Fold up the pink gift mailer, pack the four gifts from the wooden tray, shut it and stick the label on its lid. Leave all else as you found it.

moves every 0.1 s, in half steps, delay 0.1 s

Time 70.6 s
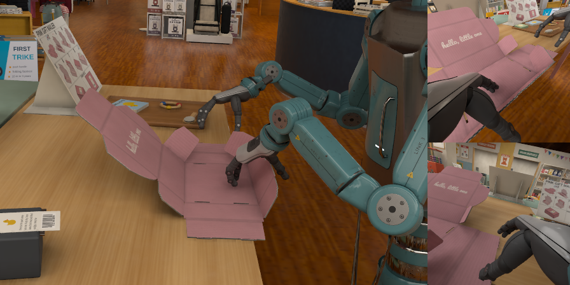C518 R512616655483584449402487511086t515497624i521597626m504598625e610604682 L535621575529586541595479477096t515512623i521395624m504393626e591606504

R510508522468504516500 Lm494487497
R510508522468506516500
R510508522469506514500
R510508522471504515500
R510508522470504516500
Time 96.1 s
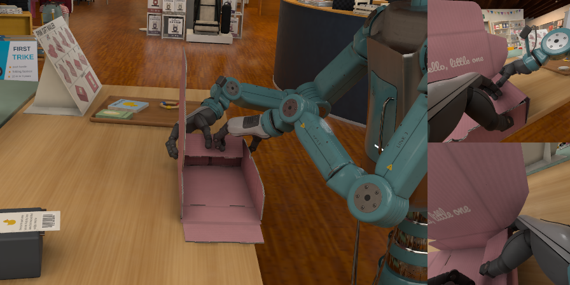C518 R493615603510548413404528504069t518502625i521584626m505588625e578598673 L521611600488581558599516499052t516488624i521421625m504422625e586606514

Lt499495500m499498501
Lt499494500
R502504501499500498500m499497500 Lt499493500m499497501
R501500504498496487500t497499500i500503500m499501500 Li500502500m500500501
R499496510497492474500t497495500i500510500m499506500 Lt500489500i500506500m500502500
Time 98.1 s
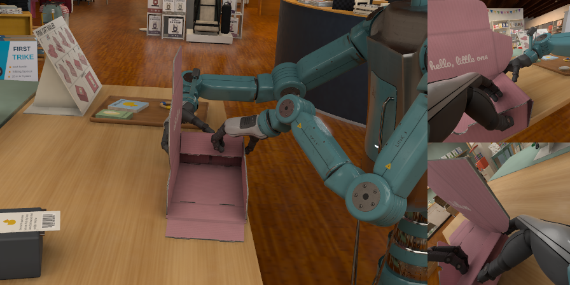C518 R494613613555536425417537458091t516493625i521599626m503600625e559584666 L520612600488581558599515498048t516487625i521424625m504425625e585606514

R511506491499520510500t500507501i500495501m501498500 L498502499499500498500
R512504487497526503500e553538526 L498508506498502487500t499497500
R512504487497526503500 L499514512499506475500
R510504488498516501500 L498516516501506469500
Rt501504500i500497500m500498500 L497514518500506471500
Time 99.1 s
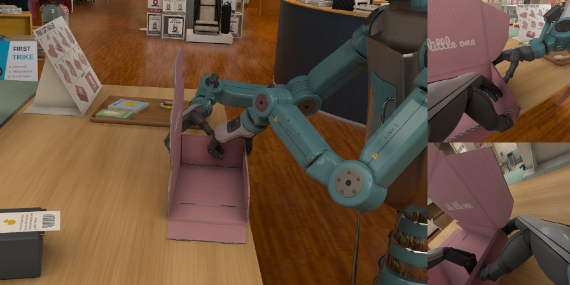C518 R495614611536542416407524473085t513497624i521596626m504598625e572593672 L520616605516580557599484494049t513489624i521425625m504425625e577602521

Rt502501501i500499500
hold
Rt503501501m500499500
R505504491500502500500t503504501i500498501
R500504492496504491500t503507501i499496501m500497500
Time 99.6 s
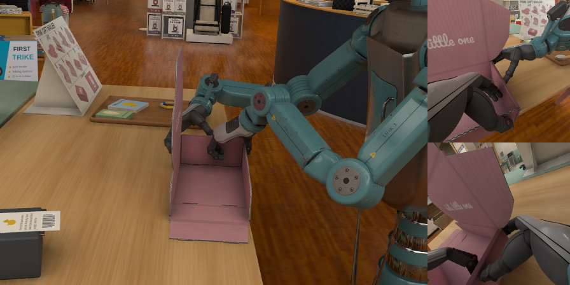C518 R495614611536542416407524472086t512496624i521596625m504598625e571593672 L519616606517580558598482496050t513490624i520425625m504425625e576602523

R498502493495504482500
R495500495493504479500
R493500496494504477500
R493500496496508478500
R493500494498514479500i500497500
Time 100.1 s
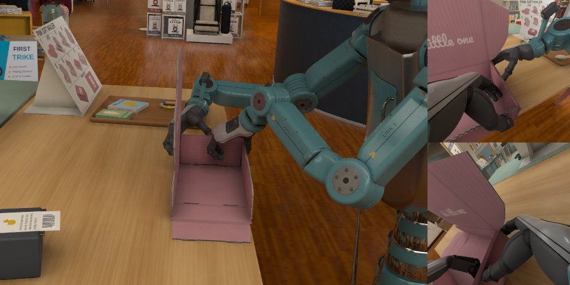C518 R494613611540531414411537473083t508498624i521594626m505598625e569592671 L519617607517580558598482496049t514488625i520424625m504425625e576602523

R494500492498516479500
R495500490499516481500
R500504485505522491500
R505506483510528501500
R509508477514532508500t510508502i500499500m499497500
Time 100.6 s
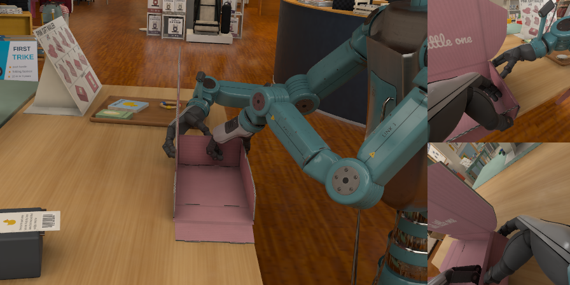C518 R492614611530527408413548486083t506496623i521592626m505597625e570593671 L519617606517580557598481497048t515487625i519424625m504425625e576602523

R512512472514530510500t509510502i500498500m500497500
R513514470510522509500t508513502i500497500
R511518468506516508500t507515502i500496500m500498500
R509522467505512510500t506517502i500496500m500497500 L505502518504506499500
R511524468507512510500t505519502i500496500m500496500 L507502521
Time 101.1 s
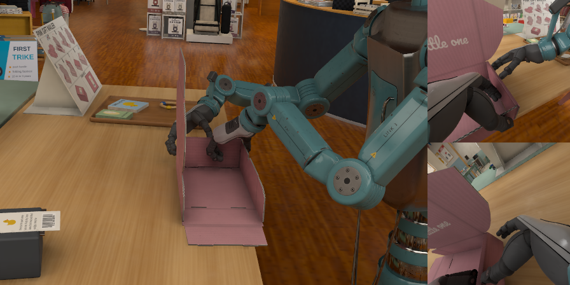C518 R492614611513534407409542503081t512495623i521588626m504593625e578596676 L519617604516581556598482499048t514488624i517425624m504425625e577602522

R509526467507512510500t503520501i500496500m500496500
R510528465508512509500t502522501i500495500m500496500
Rt501524501i500495500m500496500
R496500499501500498500t499524500i500494499m500496500 L498502499500500500500
Rt498526500i500494499m500495500
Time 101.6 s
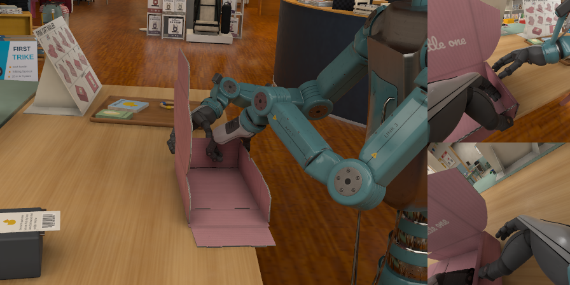C518 R493614612511535407408538503069t518500624i521581626m504587625e580597677 L519617604515581556598482500047t515487625i516424625m504424625e577602522

R494502498503506503500t499521498i500493499m500493500 Lt500499500i503498500m500497500
Rt500512498 Lt500499500i501500500m500500501
Ri500496500 Li501498500m500497500
Rt500485501i500507500m500501500 Li500502500m500502500
R503508490503504503500t499474501i500513500m500507500
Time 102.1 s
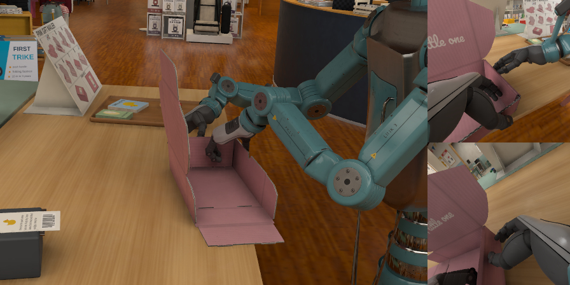C518 R492614612511535407408538504033t516528623i521573625m504580625e580597676 L518617604515581556598482500048t515485625i521422625m504422625e577602522

R508520473507510506500t500472501
R512524466508514509500t500477499
R512520472505510510500t499481499
R513516477504504507500t497482499
hold
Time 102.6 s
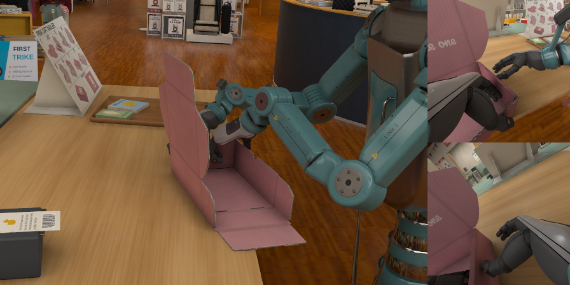C518 R492617609500540408406532513062t519509624i521586625m504586625e583599676 L518617602514582556598483502049t515489625i518426624m504425625e577602522

R510512480t495483499
Rt493482498
Rt492482498 L499500512
R516510482504502501500t491483498 L501500511502508499500
R525508486507504504500 L507500510502514499500e488492490
R534504489508506509500t491484497 L511500512504518499500e485488481
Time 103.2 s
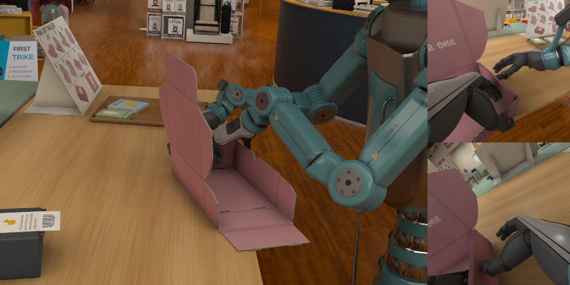C518 R493617609499540408406531514062t518509624i521586625m504586625e584600676 L519617602514582555598483501049t516490625i518426624m504425625e577602521

R536502491508508509500 L514498510505520497500e485488481
R535500493508508509500t495485497 L514498510502520499500e486488484
R535500495508508509500t498486498 L512498510502520499500
R534498497506508508500t501487498 L512498508504520499500
R534496499506508508500t504488499 L513498506504520499500
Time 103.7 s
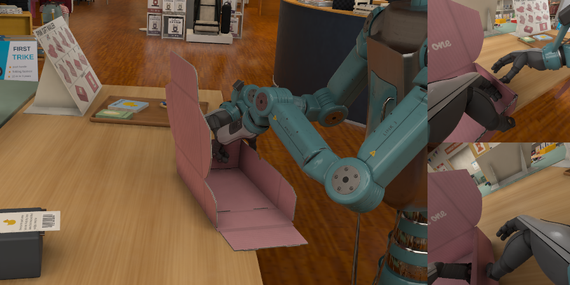C518 R499616611490546412405523522062t509510622i521586625m504586625e593602678 L523617602520582553598482489049t517490625i518427624m504425625e575600517

R532494499506508508500t506489499 L513498506504520499500
R530494498506508508500t507488499 L513498506502520499500
R525494499505506505500t508487499 L510500507502518499500
R514496496501504502500t509486500 L505500505
Rt510486500
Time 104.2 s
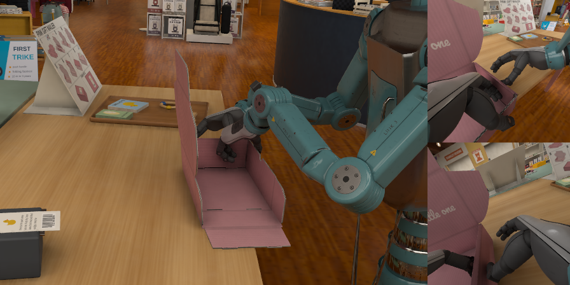C518 R506615613481550416406514530062t509509621i521586625m504586625e602604679 L526617602528582550595482476046t517488625i518429624m504425625e574599514

Rt511486500 L500500506
Rt511486500
Rt512486500
Re512522460
Rt512487499e520534431
Rt512487499e521536419
